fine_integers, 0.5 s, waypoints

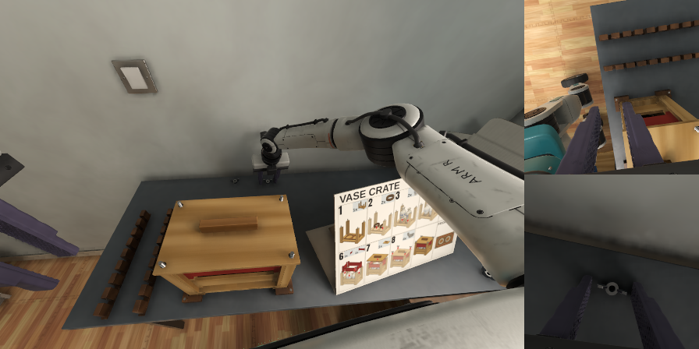R 641 -147 17, 24 -2 -97, -7 -100 0, 53. L 281 240 328, 0 0 -100, 99 -14 0, 30. Base. Head -12 46. Camera 149 -17 580, 68 -15 -72, -21 -98 0
64059,-14682,1663,31091,-1143,3839,5257,28077,24030,32802,23685,20617,-5,2998,0,0,0,-2107,8032

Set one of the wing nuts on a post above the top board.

64039,-14727,1656,31088,-1147,3850,1420,28077,24023,32799,23691,20634,-7,2999,-3,-5,0,-2110,8032
